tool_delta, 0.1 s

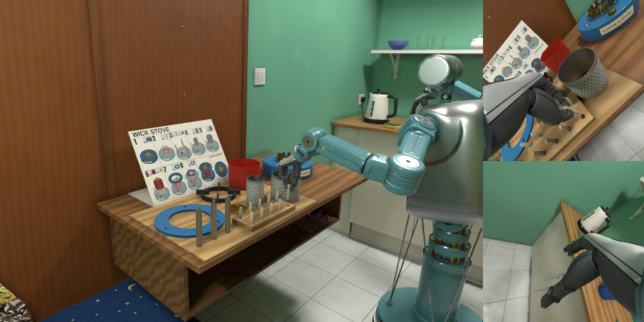R 988 288 1897, 0 100 0, -18 0 98, 96, tips 15 -12 123, 21 106 124, 4 106 125. L 177 438 1159, 0 100 0, 65 0 -76, 1, tips 15 -34 124, 16 -56 125, 6 -44 71. Base. Camera 538, 0 29 96, 100 -2 0

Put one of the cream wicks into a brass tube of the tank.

R500500500 L510491454500500500499t500498499i500502500m500500500 B500500500
